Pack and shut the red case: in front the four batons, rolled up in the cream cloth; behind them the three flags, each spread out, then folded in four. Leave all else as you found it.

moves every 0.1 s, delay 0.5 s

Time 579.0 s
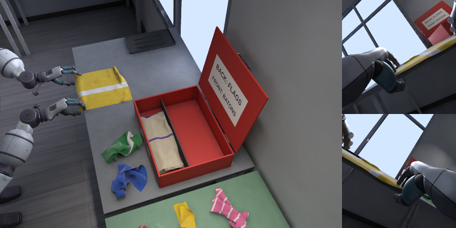C551 R376815508573564526560423521033t522535652i530587654m506588654e291815377 L356814568573564526440577479055t522473653i529389654m506406654e205764604

Ri500501501 Lt500499500
Lt500499500
Rm500499500 Lt500499500
Ri500499499 Lt500499500
Ri500498499m500498500 Lt500499500
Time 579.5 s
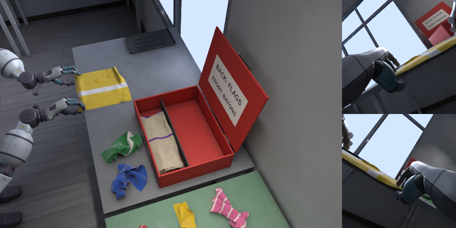C551 R376814508573563526560423521027t522538652i530586655m506586654e291815377 L356813568573564526440577479054t521472653i529389654m506406654e205765604

Lt500496499i500506500m500503499
Lt500503500i500502500m500501500
Lt500500501i500504500m500504500
Ri500498500 Lt500500501i500505500m500504501
Rm500498500 Li500509500m500504500
Li500510500m500505500
Li500511500
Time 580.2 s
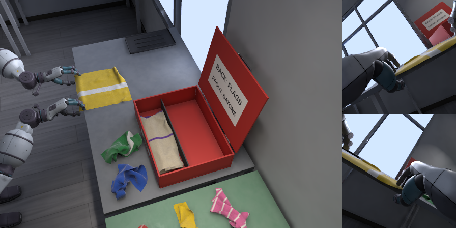C551 R376814508573563526560423521035t521530653i530586655m506586655e291815377 L356813568573564526440577479049t521469652i529392654m506408654e205764604

Li500511500
Rm500498499 Li500511500
Lt501489497i500504499m500505498
Lt500500499i501500500m500502500
R500500500 L500499500t500503500i500502500m500501500
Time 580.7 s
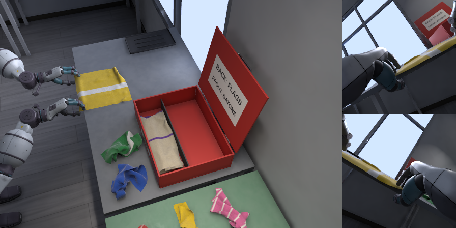C551 R376814508573563526560423521035t521530653i530586655m506586655e291815377 L356813568573563526440577479041t521469654i529404654m506412655e205764604

R500498500t500502500i500496500m500497500 L500498500t500499500i500504500m500502499
R501497500t500503500i500497500m500499500 L500497501t501486497i500510498m501506498
R501497500t501510498i500493498m500497499 L500497501t500500501i500501500m500503500
R500497500t500502500i500497500m500497500 L500497500t499502502i500501501m500503501
R500497500t500503500i500497500m500496500 L500497500t499503502i500501501m500503501
